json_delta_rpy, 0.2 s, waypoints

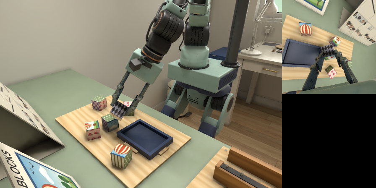R 514 33 126, 33 -37 -87, 44 -75 49, 44. Base. Camera 860 475 453, -62 -64 -46, -71 71 -2

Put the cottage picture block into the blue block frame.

{"arm": {"position": {"x": -7.1, "y": 17.5, "z": 1.1}, "rotation": {"roll": -3.3, "pitch": 5.0, "yaw": 6.6}, "grip": 0.23}, "base": {"forward": -0.2, "left": -0.2, "turn_left": 0.0}}
